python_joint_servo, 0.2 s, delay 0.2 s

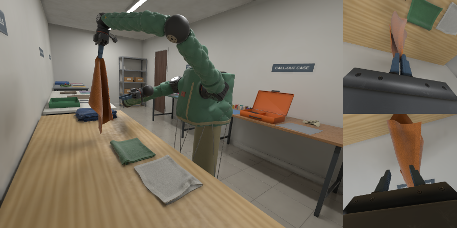R joints 59 43 -64 144 0 -99 71, 649 -114 1085, 97 0 -24, 0 100 0, 50. L joints 124 15 -96 81 110 -98 71, 787 -75 1348, 18 10 -98, -10 99 8, 5. Torso joints 630. Base. Camera 983 1009 1264, -55 -80 -24, -83 55 6
right.servo_j([1.024, 0.743, -1.116, 2.519, 0.008, -1.726, 1.238])
right.gripper.move(0.050)
left.servo_j([2.164, 0.262, -1.681, 1.422, 1.915, -1.719, 1.234])
left.gripper.move(0.005)
torso.move(0.630)
base.move(0.000, 0.000, 0.000)

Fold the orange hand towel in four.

right.servo_j([1.011, 0.742, -1.109, 2.521, 0.037, -1.734, 1.241])
right.gripper.move(0.053)
left.servo_j([2.173, 0.273, -1.682, 1.429, 1.925, -1.690, 1.457])
left.gripper.move(0.000)
